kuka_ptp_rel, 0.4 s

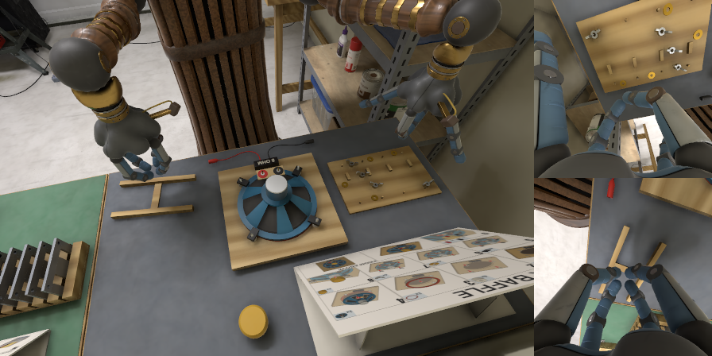R joints 9 -19 4 121 1 -101 28, 382 -312 103, 0 0 -100, 76 -64 0, 17, tips 0 -18 179, 18 0 179, 0 18 178, -18 0 179. L joints -9 3 22 100 -1 -102 97, 545 340 98, 0 0 -100, 34 -94 0, 0, tips 0 13 176, 139 0 163, 0 -7 174, -140 0 163. Torso joints 623. Base. Camera 860 -173 621, -53 18 -83, 39 92 -4

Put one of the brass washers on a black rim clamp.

L: PTP_REL {A1 0.07, A2 -0.38, A3 -0.19, A4 -5.06, A5 0.16, A6 5.40, A7 0.22}
L: GRIP(11.9)
L: SET_thumb({thumb_x 0.0, thumb_y -2.5, thumb_z -0.4})
L: SET_index({index_x 6.4, index_y 0.0, index_z -4.9})
L: SET_ring({ring_x -6.9, ring_y 0.0, ring_z -4.5})
